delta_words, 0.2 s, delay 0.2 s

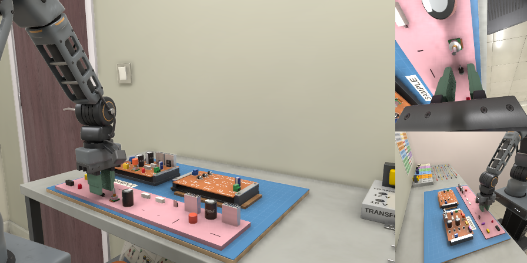R -241 260 732, 0 100 0, -60 0 -80, 24. Base. Camera 306, 0 17 99, 100 1 0

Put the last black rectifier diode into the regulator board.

R down 9 away 1 tipaway 0 close 8 B500500500
